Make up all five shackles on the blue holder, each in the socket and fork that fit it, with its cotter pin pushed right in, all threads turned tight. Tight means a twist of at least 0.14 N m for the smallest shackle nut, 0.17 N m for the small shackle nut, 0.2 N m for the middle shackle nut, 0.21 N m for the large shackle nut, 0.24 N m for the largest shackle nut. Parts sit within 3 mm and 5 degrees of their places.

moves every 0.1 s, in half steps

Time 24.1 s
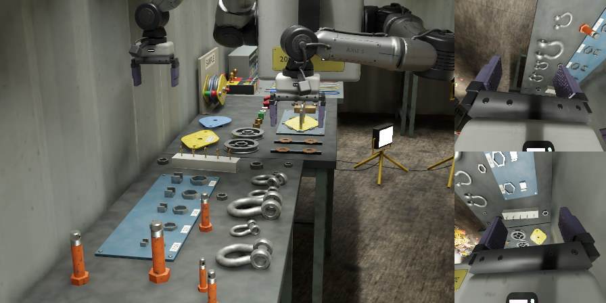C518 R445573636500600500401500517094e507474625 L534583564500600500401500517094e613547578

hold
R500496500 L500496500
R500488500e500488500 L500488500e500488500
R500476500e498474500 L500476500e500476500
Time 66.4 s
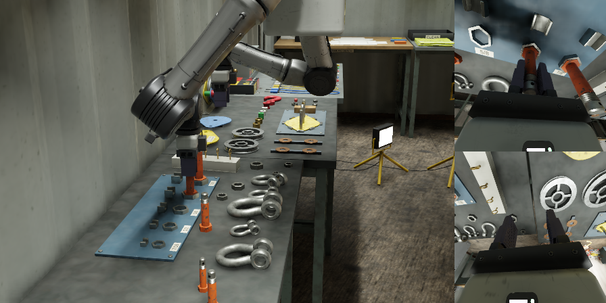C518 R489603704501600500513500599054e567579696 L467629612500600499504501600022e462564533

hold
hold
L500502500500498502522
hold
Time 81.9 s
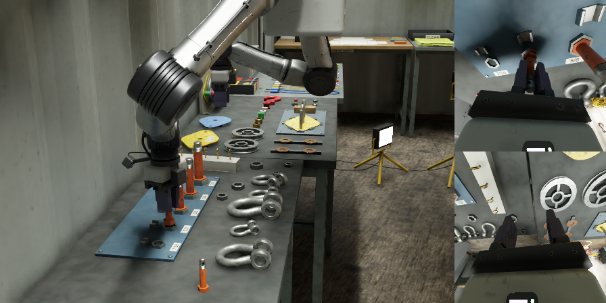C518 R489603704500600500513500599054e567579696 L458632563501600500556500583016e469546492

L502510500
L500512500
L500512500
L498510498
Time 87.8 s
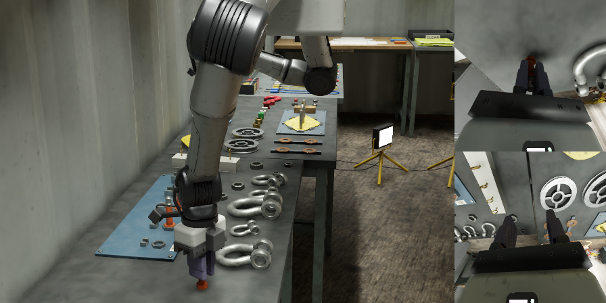C518 R489603704501600500513500599054e567579696 L480638499500600500561500579012e497521463

L449470577500452500500
L434480605500432500500
L426486622500422500500
L427486620500422500500e446556544
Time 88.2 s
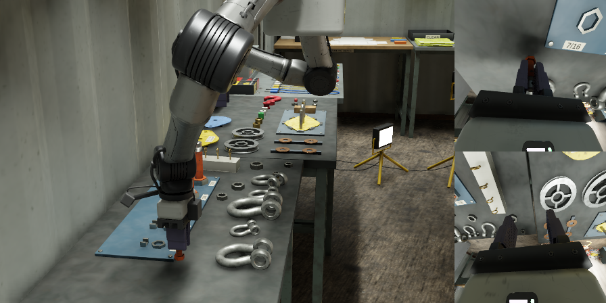C518 R489603704501600500513500599054e567579696 L467634520500600500516500599012e490527467

L427488618502422500500e443556552
L429490610502428500500
L454506574500450500500
L479522534500476500500
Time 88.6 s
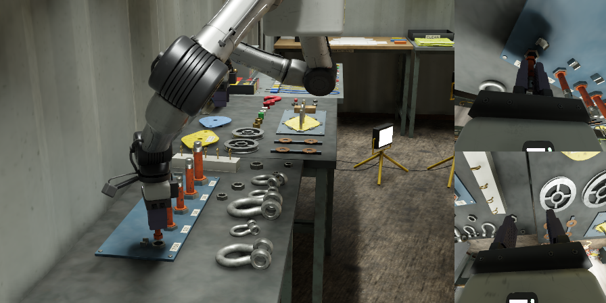C518 R488603704500600500513500599054e567579696 L455634540501600500473500596012e480539478

L497520505
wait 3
L500500500
hold
hold
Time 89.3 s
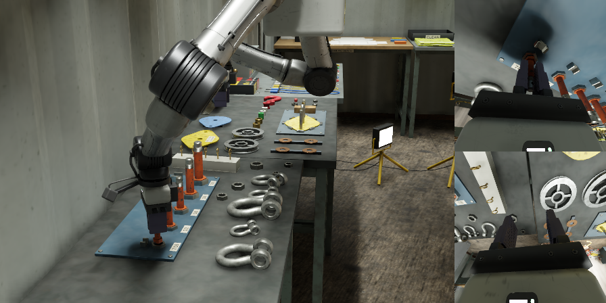C518 R489603704500600500513500599054e567579696 L454636540500600501472500596012e479541479

L500504500500498500500
L502510500500496500500
L502514500
L500512500
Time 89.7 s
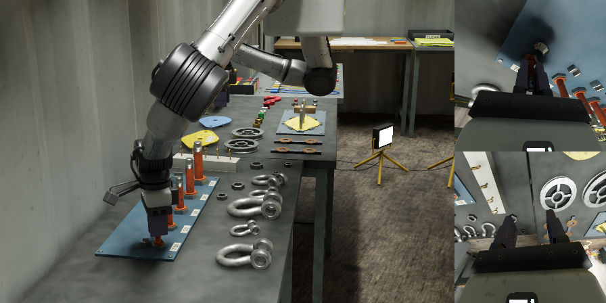C518 R489603704501600500513500599054e567579696 L455638540500600501470500596012e480542480

L500508498
hold
L500500500
hold
L500502500500500500523
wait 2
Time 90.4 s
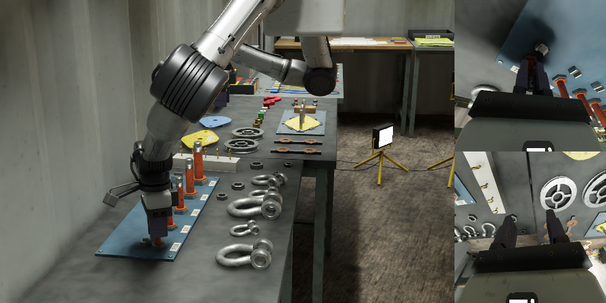C518 R489603704500600500513500599054e567579696 L455638540500600500470500596012e480542480

hold
hold
hold
hold
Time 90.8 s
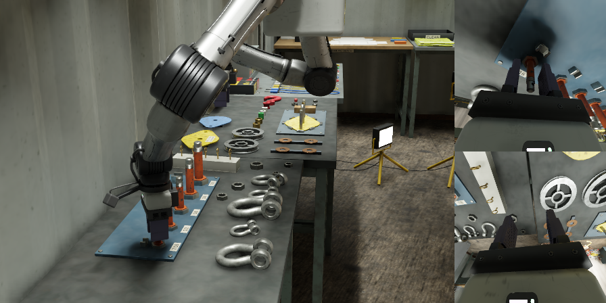C518 R489603704501600500513500599054e567579696 L455639540500600500470500596035e480542480

hold
R498498500500504500492 L500494500
R491486494500522500500e488500508 L500472500
R480472488500544500500e474500517 L500448500
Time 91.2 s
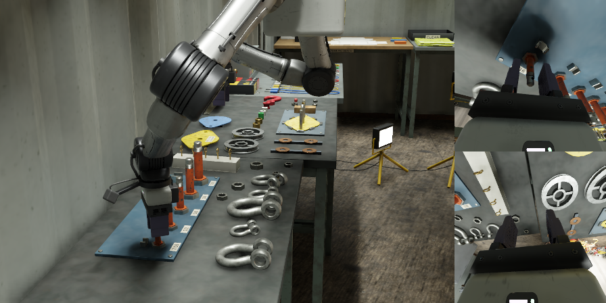C518 R487601703500600500524500597049e565579697 L455635540500600501470500596035e480541479

R470460486500560500500e465492544 L505432507500502500500
R467454483500570500500e460476577 L509426514500504500500
R471452484500572500500e458464594 L520428524500506500540
R476462487500560500500e464466576 L535442546500514500540
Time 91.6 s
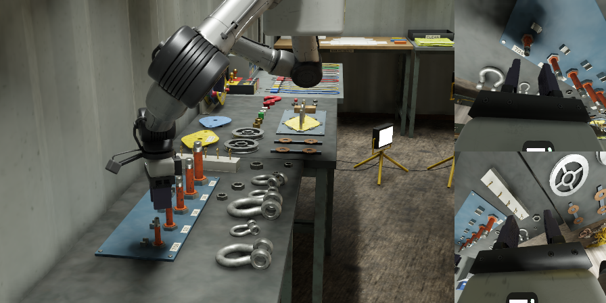C518 R482592700500600500563500578046e557575710 L457621543500600501473499596035e480535475

R484476491498540500500e473476550 L557464569500520500540
R493488496498520500500e487488524 L575490593500526500537
L587508606500530498500
L592514611500532498500e473580582
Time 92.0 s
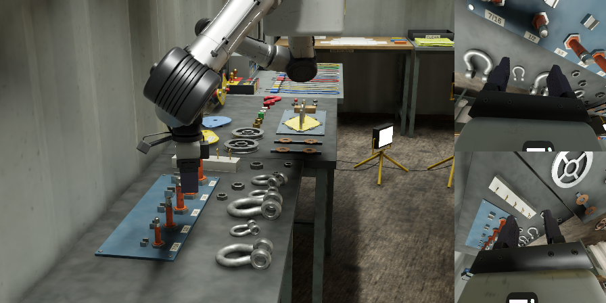C518 R480589699501600500576500565046e554572717 L474618563501600501494499600073e477544483

L592514611500532500500e477582593
L590514610500532500500e483582603
R500500500 L592514611500532500500e491580613
L590514608500530500500e500576620
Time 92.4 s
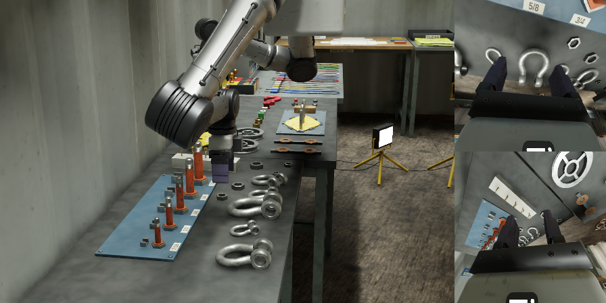C518 R479589699501600500576500565046e554572717 L493621587500600500517500598078e473561505

L590514608500530500500e507570626
L590514608500532500500e516562632
L590514610500532500500e524552633
L590514610500532500500e532544635
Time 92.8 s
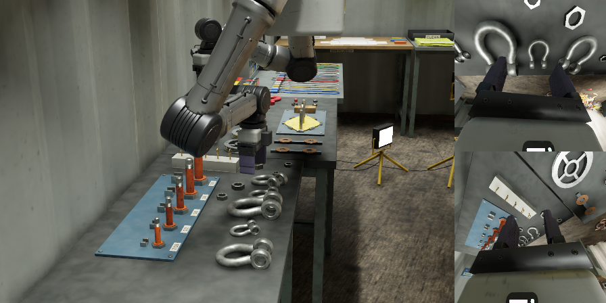C518 R479589699501600500576500565046e553572717 L512624610500600500539500592078e476574533

L587512606500530500500e537534628
L577510593500528498500e538522614
L562508576500522498500e535512589
L541506551500514500500e524506560
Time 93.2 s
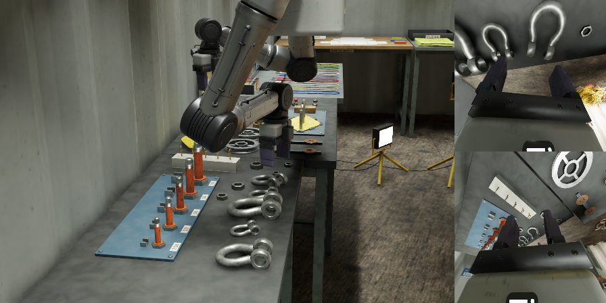C518 R479589699501600500576500565046e554572717 L528626628500600500556500583078e484580557

L525504530500508500500
L510502510
L504500503
hold
hold
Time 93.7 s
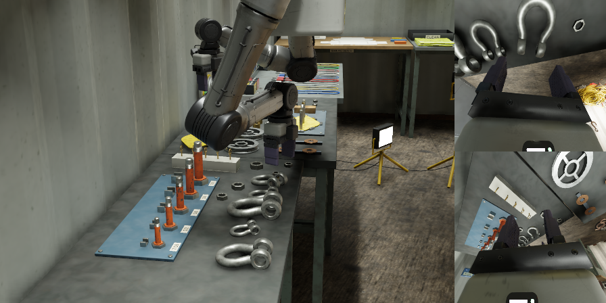C518 R479589699501600500576500565046e554572717 L530626631500600500557500582078e486580562

hold
L496528501
L493556503
L496572501
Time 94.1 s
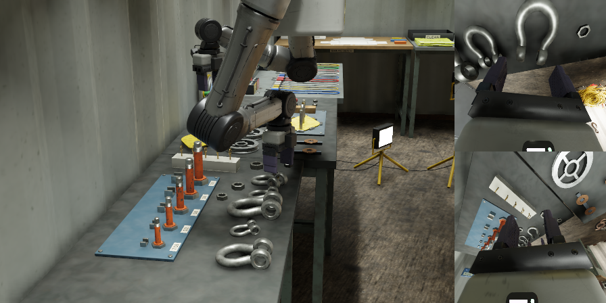C518 R479589699501600500576500565046e554572717 L529634631500600499557500582078e487581561

L498570502e512506500
L500558502e510504502
L500542502e508502502
L500522500
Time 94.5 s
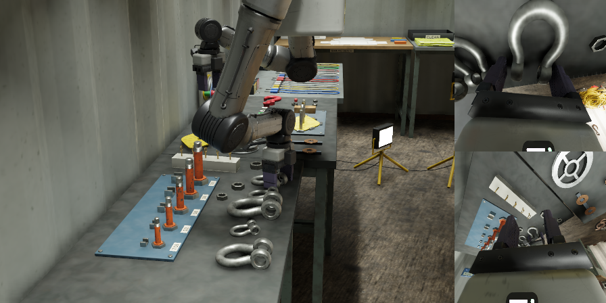C518 R479589699501600500576500565046e554572717 L529645631500600499557500582078e490582562

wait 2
L500498500500500500460
L500500500500500500460
L500500500500500500460
hold
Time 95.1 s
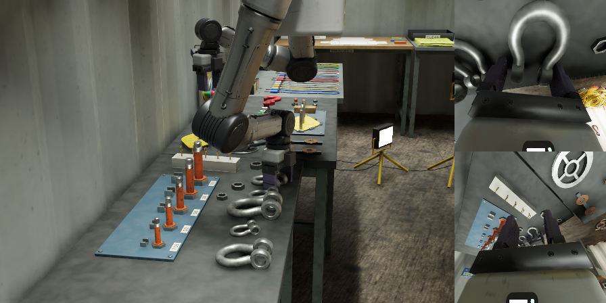C518 R479589699501600500576500565046e554572717 L529646631500600500557500582073e490582562

L502500500500498500460
L500500500500498500460
L500500500500500500490
L500500500500500500490
L500500500500500500490
